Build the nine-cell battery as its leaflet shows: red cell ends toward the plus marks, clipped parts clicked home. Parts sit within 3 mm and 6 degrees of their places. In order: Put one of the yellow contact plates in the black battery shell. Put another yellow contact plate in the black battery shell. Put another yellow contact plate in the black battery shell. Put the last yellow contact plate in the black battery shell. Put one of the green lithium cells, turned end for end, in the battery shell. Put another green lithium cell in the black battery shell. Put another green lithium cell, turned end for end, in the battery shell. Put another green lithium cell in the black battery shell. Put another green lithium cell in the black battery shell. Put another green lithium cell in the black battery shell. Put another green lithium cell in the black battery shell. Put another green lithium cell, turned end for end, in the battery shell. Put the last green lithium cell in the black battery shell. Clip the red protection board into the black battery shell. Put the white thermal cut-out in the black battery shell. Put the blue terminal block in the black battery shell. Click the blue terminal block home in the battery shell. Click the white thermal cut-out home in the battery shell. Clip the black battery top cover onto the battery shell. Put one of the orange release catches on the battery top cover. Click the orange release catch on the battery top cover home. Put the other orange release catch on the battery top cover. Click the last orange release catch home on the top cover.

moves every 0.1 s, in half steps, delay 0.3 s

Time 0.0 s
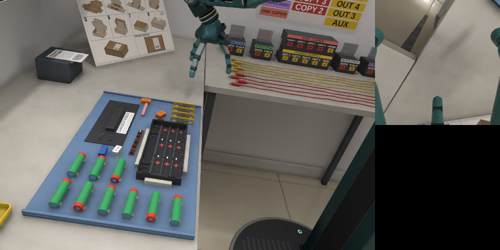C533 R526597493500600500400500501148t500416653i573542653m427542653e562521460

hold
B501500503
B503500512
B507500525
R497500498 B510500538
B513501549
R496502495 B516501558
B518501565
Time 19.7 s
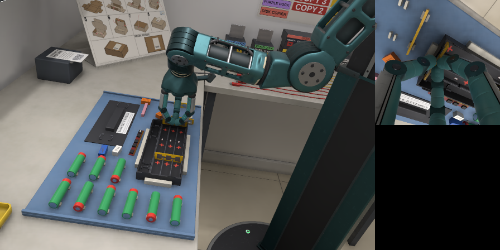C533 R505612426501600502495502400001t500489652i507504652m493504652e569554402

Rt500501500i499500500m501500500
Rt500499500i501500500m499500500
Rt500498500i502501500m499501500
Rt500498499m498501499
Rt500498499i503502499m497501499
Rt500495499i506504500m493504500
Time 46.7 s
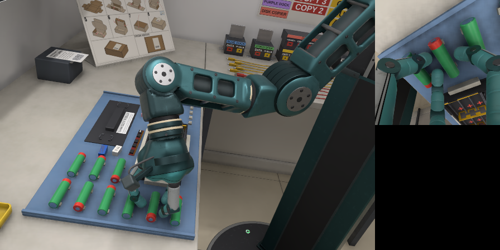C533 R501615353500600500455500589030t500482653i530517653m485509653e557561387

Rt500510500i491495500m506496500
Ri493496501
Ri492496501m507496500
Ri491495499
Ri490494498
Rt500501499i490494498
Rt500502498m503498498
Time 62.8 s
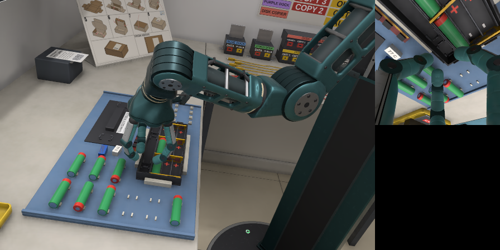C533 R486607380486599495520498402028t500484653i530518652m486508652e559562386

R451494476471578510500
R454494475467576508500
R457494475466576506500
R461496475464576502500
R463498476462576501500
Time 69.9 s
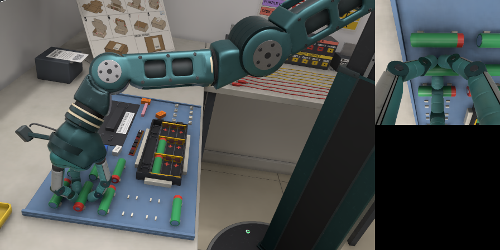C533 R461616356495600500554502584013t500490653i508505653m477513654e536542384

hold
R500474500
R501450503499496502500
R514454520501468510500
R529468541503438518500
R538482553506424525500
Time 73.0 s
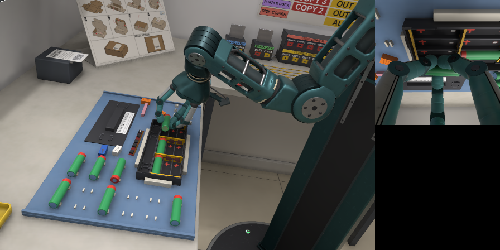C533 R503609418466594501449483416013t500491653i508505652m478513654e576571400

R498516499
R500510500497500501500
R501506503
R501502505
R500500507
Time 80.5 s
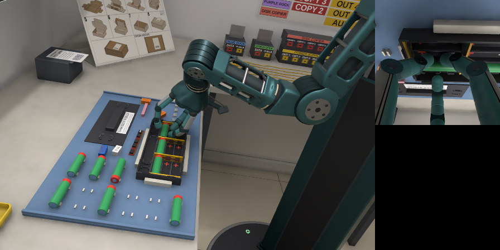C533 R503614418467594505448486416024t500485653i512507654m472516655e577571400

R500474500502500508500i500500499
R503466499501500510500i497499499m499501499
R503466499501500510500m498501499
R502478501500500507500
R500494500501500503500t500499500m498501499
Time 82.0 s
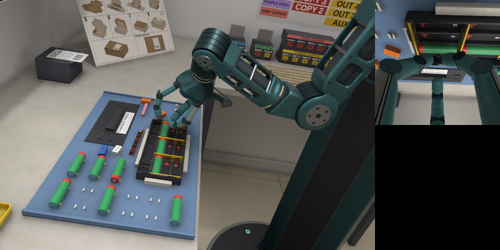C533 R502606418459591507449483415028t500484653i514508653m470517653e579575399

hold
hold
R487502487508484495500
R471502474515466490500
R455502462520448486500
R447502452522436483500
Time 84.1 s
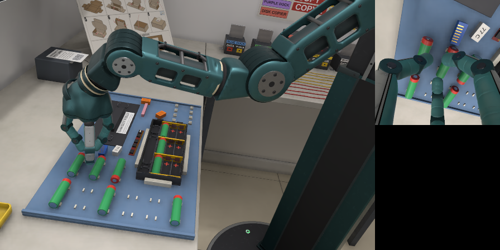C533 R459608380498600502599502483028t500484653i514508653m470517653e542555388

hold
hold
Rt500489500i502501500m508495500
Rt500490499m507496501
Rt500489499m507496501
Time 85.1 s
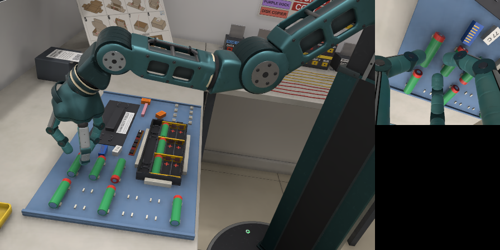C533 R456608378500600500600500494032t500471652i515509653m478513654e539552388

hold
hold
R501510498
R501520498
R501526498500498500500
R501530498
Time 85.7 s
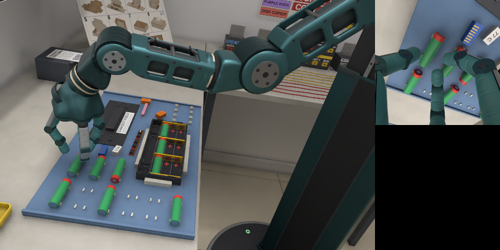C533 R456608378500600500600500494030t500465652i516509653m485509653e539552388

R500528500
R500522500
hold
hold
R500500500
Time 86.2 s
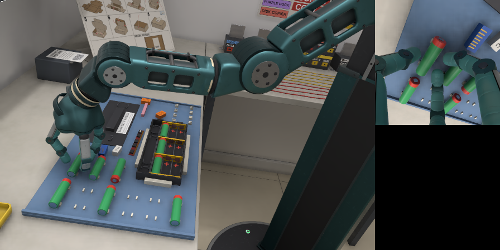C533 R457615378500600500600500494030t500465652i516509653m485509653e539552388

hold
Rt500510500i494496500m506496500
Rt500511501
Rt500512500i494496500m507496500
Rt500512499i495497499
Rt500514498
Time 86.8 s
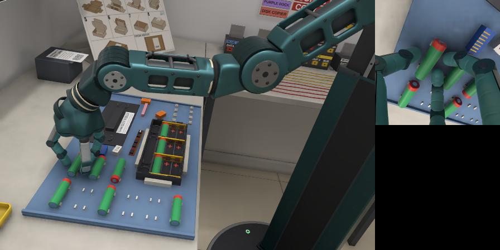C533 R457616378500600500600500494028t500467652i515509653m486508653e539552388

Rt500515497i495497499m505497498
Rt500518495i493496498m507496497
Rt500522490i491495497m509495495
Rt500523489i489494495m511494494
Ri488493493m512493492
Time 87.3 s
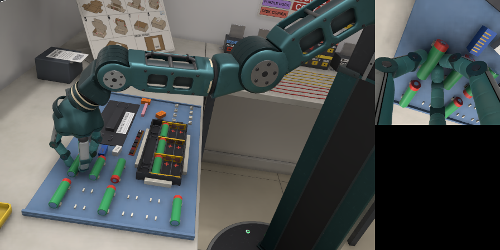C533 R456616378500600500600500494015t500475655i510506653m490506654e539551388

Rt500523489m513492492
hold
hold
R505478499
R510456499
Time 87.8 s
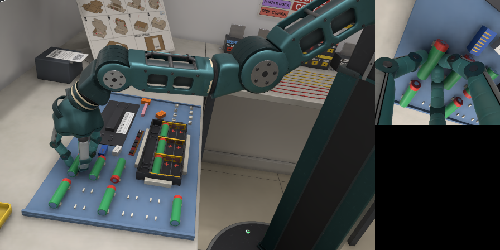C533 R456616378500600500600500494012t500476655i509505654m492505653e539552388

R533454503501500503500
R565468508501500505500
R589482511500500507500
R603492514500500507500
R609500516501500505500
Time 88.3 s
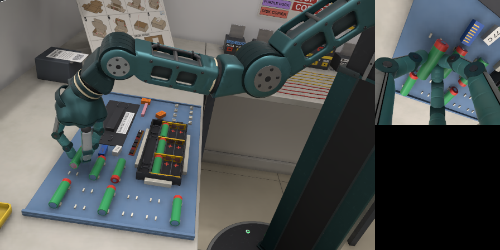C533 R459609378499600500600501494012t500476655i508505654m492505653e542556389

R608502513500500507500
R606504514500500507500
R601504513500500504500
R584506510500500504500
R562510509
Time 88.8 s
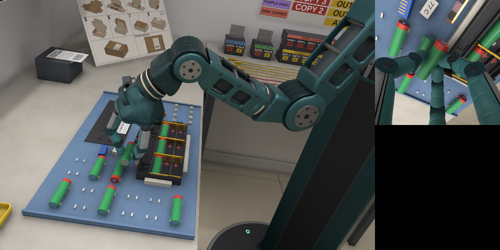C533 R483606380492600501600508495012t500476655i508505654m492505653e570574392

R535510504502500501500
hold
R500502500
hold
R502500501
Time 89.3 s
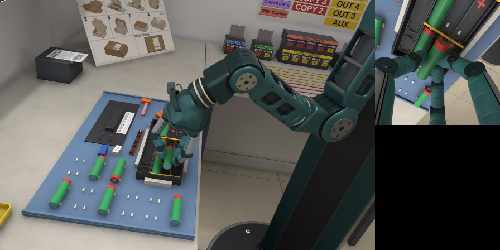C533 R506608383486599501599514495012t500476655i508505654m492505653e590579396

R502506501
R500512500
R500516500
R500516500
R500510500
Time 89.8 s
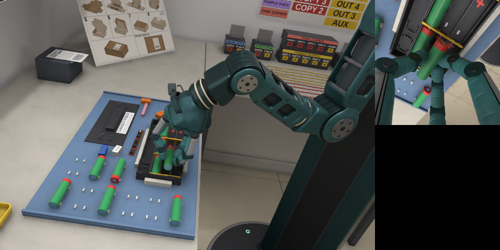C533 R506609383486599501599514495012t500476655i508505654m492505653e591579396

R500504500497500501500
R500500500
hold
hold
hold
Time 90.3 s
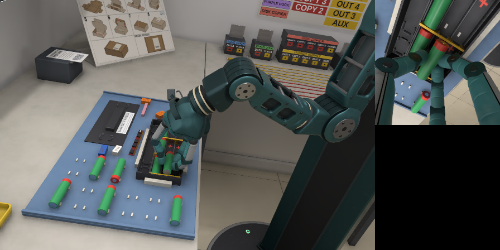C533 R506612383486599500599514495012t500476655i508505654m492505653e592579397

R498500499
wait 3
Rt500490498i506503500m494504499
Rt500493497m494504500
Rt500493497i506504500m494504500
Rt500488499m494503501
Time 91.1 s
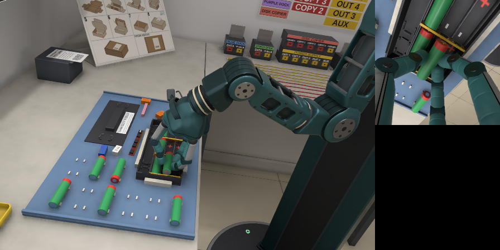C533 R506612382486599500599514494012t500476655i508505654m492505653e592579397

Rt500492500i501501499m498501500
Rt500497501m501500500
hold
Rt500503501
Rt500502500
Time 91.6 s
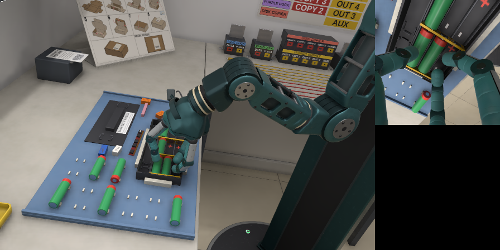C533 R506612382486599500599514494032t500462652i514508653m485509653e592579397

hold
hold
R491482492500512500500
R476468481498526496500
R452478463495544492500
R429492447493560491500
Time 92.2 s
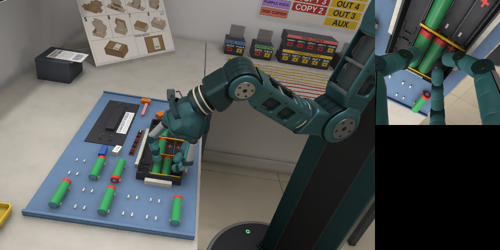C533 R506612382486599500599514493028t500465653i514508652m486508653e592579397

R417498437493570491500
R418500435494572490500
R426500440496566491500
R436500448499558495500
R444500457499550495500
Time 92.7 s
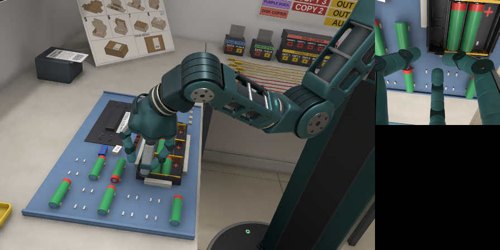C533 R489608370494600500583505445028t500465653i514508652m486508653e569573386

R452502463499542495500
R467502473499530497500
R486500489500516500500
R498500499500504500500
hold
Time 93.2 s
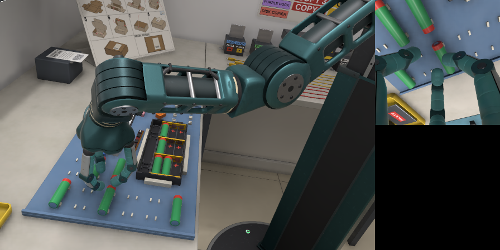C533 R473608358500600500548500412028t500465653i514508652m486508653e543550372

hold
Rt500511501i506504499m498501500
R500502500
Rt500512500i507504499
Rt500509499i509505501
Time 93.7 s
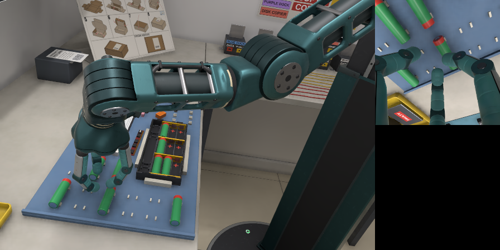C533 R472608357500600500544500410028t500465653i514508652m486508653e539545370

Ri510506501
Ri509505501
hold
Rt500501500
hold
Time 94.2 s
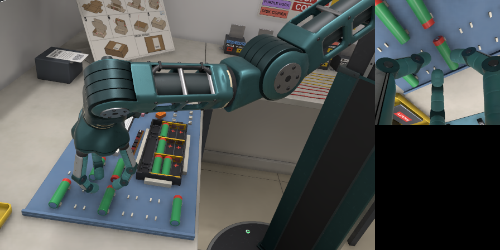C533 R472608357500600500545500410028t500481653i526515652m485509653e539545370

hold
R500508500
R501518498
R501526498
R501530498
R500528500
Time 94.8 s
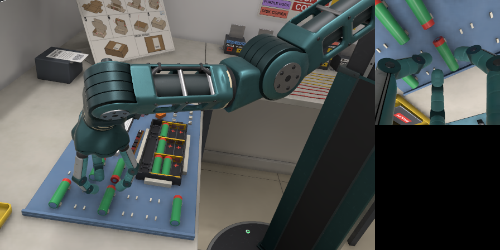C533 R472609357500600500545500410030t500482652i530517653m485509653e539545370

R500522500
R500512500
hold
hold
Rt500509500i492495500m506496500
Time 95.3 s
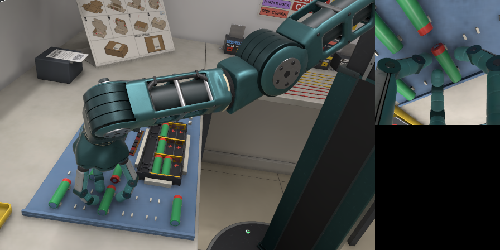C533 R472616357500600500545500410030t500482652i530517653m485509653e538543369

Ri493496501
Ri493496501m506496500
Ri492495500m505497500
Ri491495499
R500500500t500502499i490494498
Rt500503499m502499499
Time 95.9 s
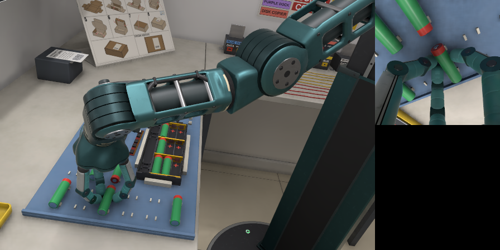C533 R472616357500600500545500410016t500491653i525514654m490506653e538543369

Rt500504499m503498498
Rm504498496
Rt500505498m505497496
Rm505497496
hold
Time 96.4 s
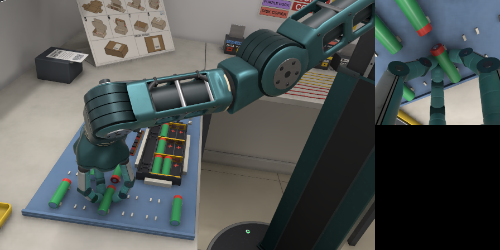C533 R472616357500600500545500410013t500491653i523513655m492505653e538543369

R500498500
R498480499
R501460503t500499500m500500502
R513456522
R527464544501500503500t500499499
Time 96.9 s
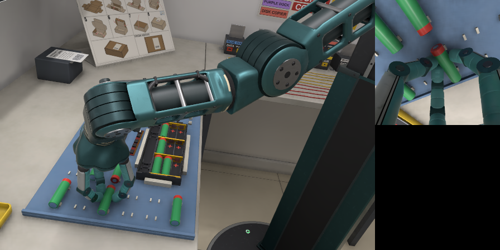C533 R472616357500600500545500410012t500492653i523513655m493504651e538544369

R541476564501500505500t500501498
R550490576500500507500t500502498m501499500
R553498583500500507500t500504498m502499499
R554500585501500505500
R552500584501500505500
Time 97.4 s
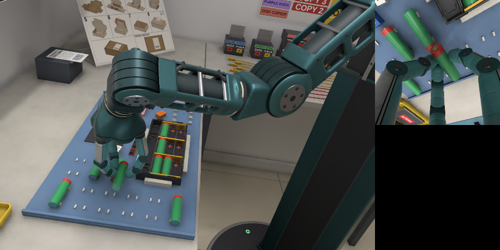C533 R477606365497600500544502410013t500490652i523513655m492504654e547556375

R551500583501500505500
R550500581501500505500
R547500574501500505500
R539504560500500504500
R529508545500500504500
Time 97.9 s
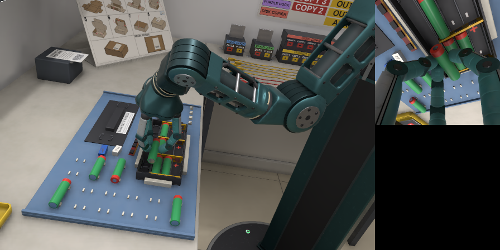C533 R493606390490599501544505410013t500491652i523513655m492504653e565571389

R515508525
R505504508
hold
hold
R499502502496500500500
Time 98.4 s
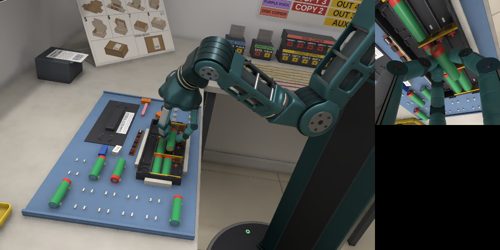C533 R502607402486599500544507411013t500491652i523513655m492504653e578577396

R501504503488500500500
R501506503481498500500
R501506503477498500500
R501506503478498501500
R499508502481498500500
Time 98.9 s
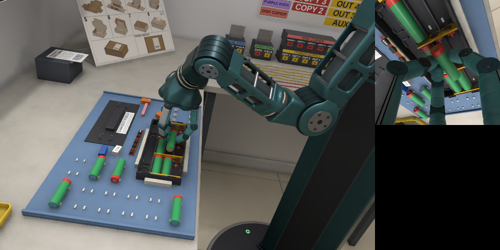C533 R502608402486599495544501410013t500491652i523513655m492504653e578577396

R500508500
R500508500497500501500
R501506503
R501504505
R500500507
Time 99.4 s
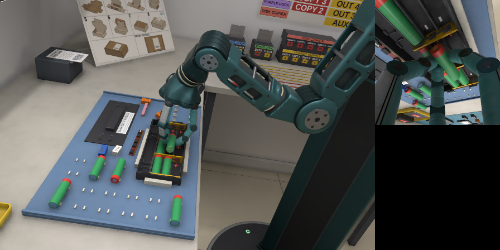C533 R502610402485597479546488412013t500491652i523513655m492504653e579577399

R500500507
hold
hold
R500494496504500500500
R501490494510500499500
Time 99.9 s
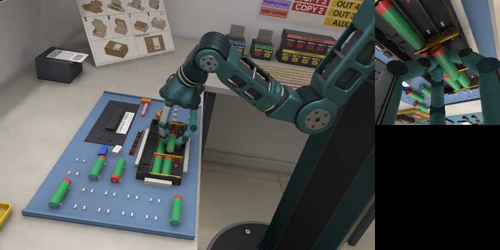C533 R502611404485597479546488412013t500491652i523513655m492504653e580577400

R500492496507500500500
hold
hold
hold
R500504500504500500500
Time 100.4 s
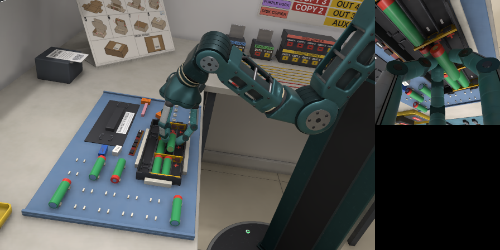C533 R502609403485598484546492411013t500491652i523513655m492504653e579577399

R501508498507500500500
R501510498505500499500
R501510498
hold
R500502500
hold
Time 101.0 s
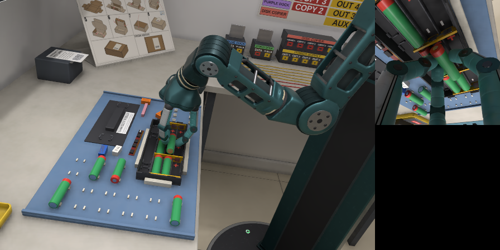C533 R502611403486598487546495411013t500491652i523513655m492504653e579577398

hold
Rt500493500i506504500m494504500
Rt500492499i509505500
hold
Rt500495500i506503499m495503500
Rt500499501m499501500
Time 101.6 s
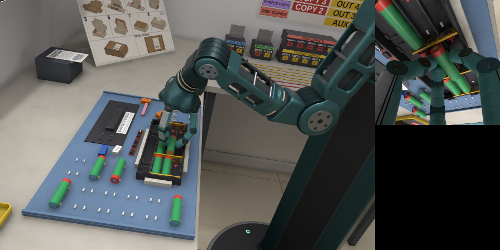C533 R502612403486598487546495411014t500490652i523513655m492505653e580577398

Rt500501501i502501498
Rt500502501i501501499m501499500
Rt500502501i500500499
Ri499499501
Rt500502500
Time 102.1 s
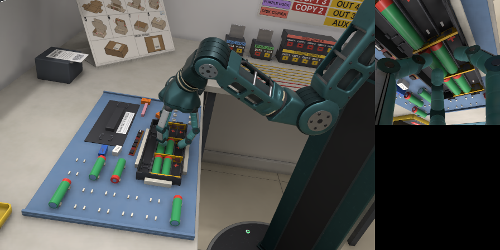C533 R502612403486598487546495411028t500483652i530517653m486508653e580577398

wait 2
R495482497t500499500
R486466489503500499500t500498500
R461472472504500498500
R437488458505500496500i501500499
R421498449508500495500
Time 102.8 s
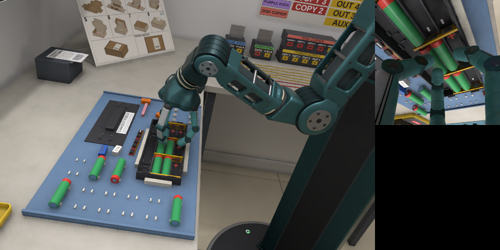C533 R501609402486598487546495411025t500486652i529517654m487508653e579577398

R419502445508502495500m500500499
R419502445508502495500
R420500446508500495500
R424500448506500497500
R431502452506502497500
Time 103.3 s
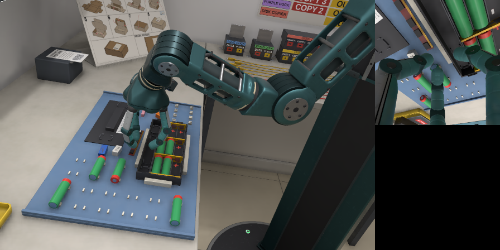C533 R482607391491599494545498411027t500484652i530517653m487508653e560569392

R442502461506502497500
R456502472
R480502483
R496500495
hold
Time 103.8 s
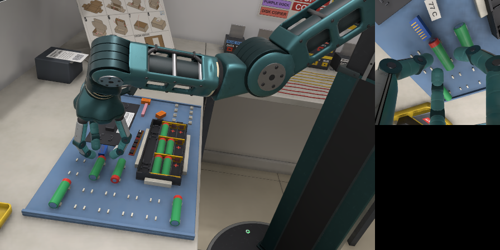C533 R463607379495600500544502410027t500484652i530517653m487508652e539550382

hold
hold
hold
R500510500501500498500
R502520501
